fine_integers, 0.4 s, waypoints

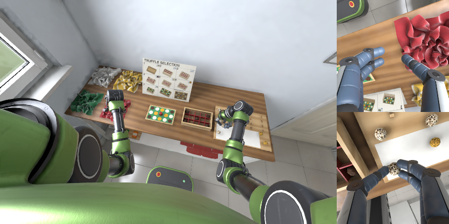R 538 -276 889, -4 -21 -98, -17 -96 22, 14, tips 0 -15 145, 12 16 146, -12 17 147. L 452 450 943, 0 0 -100, 39 92 0, 32, tips 0 25 145, 12 -24 146, -12 -24 147. Base. Camera 98 16 1709, 48 11 -87, 23 -97 0
53786,-27584,88906,29138,-2484,-308,1446,0,-1513,14529,1152,1589,14616,-1152,1698,14658,45236,45033,94257,6201,30791,9,3151,0,2495,14531,1151,-2357,14623,-1151,-2374,14663,0,0,0

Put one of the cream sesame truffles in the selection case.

57339,-18619,88543,29285,-279,-30,54,0,-640,14207,1151,978,14414,-1151,969,14429,45213,45047,94253,6261,30693,-55,3185,0,2417,14479,1152,-2301,14617,-1151,-2408,14671,21,-32,-1
